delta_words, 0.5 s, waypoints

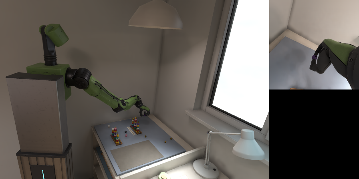R 149 755 1375, 6 100 -1, 96 -6 27, 6, tips 18 31 106, 18 61 107, 7 44 67, -10 41 60. Base. Camera 1624, 2 33 94, 100 -7 0

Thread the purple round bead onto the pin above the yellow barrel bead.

R left 95 up 10 near 12 tipnear 1 ccw 19 tipright 5 close 2t500501499i500497499m500500500r500500500 B500500500
